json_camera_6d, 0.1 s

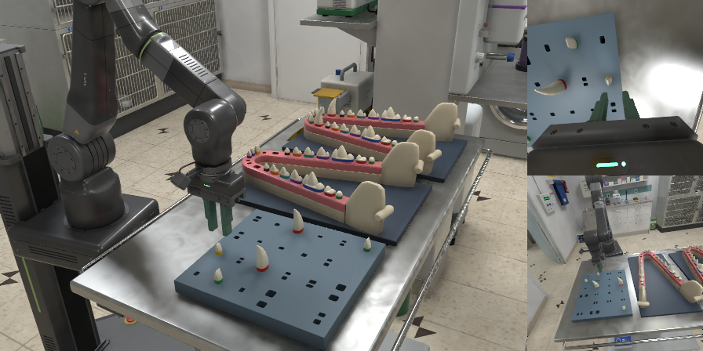R -89 104 1037, 5 89 46, -83 -22 51, 26. Base. Camera 1494, -5 -89 -45
{"arm": {"position": [-0.089, 0.104, 1.037], "rotation": [-0.549, 0.405, -0.731, -0.834, -0.218, 0.506], "gripper": 0.026}, "base": [0.000, 0.000, 0.000]}

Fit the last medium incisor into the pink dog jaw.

{"arm": {"position": [-0.093, 0.113, 1.013], "rotation": [-0.520, 0.406, -0.752, -0.853, -0.202, 0.481], "gripper": 0.026}, "base": [0.000, 0.000, 0.000]}
